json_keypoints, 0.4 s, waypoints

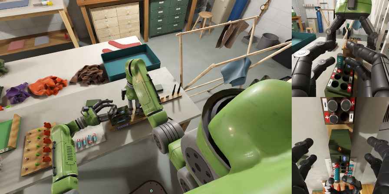R 513 -202 994, 3 21 -98, -99 17 0, 100, tips 18 -58 147, 18 58 147, -18 58 146, -18 -58 146. L 534 -115 1027, 8 -100 -4, -100 -8 -1, 19, tips 18 18 146, 18 -17 147, -18 -18 146, -18 18 146. Base. Camera 97 -42 1621, 52 -34 -78, -54 -84 0
{"right": {"points": [508.7, -226.8, 1110.9, 571.7, -212.0, 993.4, 453.5, -192.0, 993.7], "thumb": [18.5, -58.0, 146.9], "index": [18.4, 57.9, 146.8], "middle": [-18.4, 57.8, 146.5], "ring": [-18.4, -57.8, 146.5]}, "left": {"points": [524.3, 4.6, 1031.5, 514.4, -116.5, 1026.5, 553.2, -113.4, 1027.0], "thumb": [18.4, 17.6, 146.4], "index": [18.4, -17.3, 146.5], "middle": [-18.4, -17.8, 146.3], "ring": [-18.4, 17.5, 146.4]}, "base": [0.0, 0.0, 0.000]}

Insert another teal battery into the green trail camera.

{"right": {"points": [508.8, -226.5, 1111.0, 571.6, -211.7, 993.4, 453.5, -191.6, 993.8], "index": [18.4, 57.8, 147.0], "middle": [-18.4, 58.4, 146.9], "ring": [-18.4, -58.0, 146.4]}, "left": {"points": [558.9, 30.7, 1063.3, 524.2, -80.5, 1028.7, 561.7, -88.0, 1037.4], "thumb": [18.4, 17.1, 146.4], "index": [18.4, -17.4, 146.9], "middle": [-18.4, -17.5, 146.9], "ring": [-18.4, 17.5, 146.8]}}
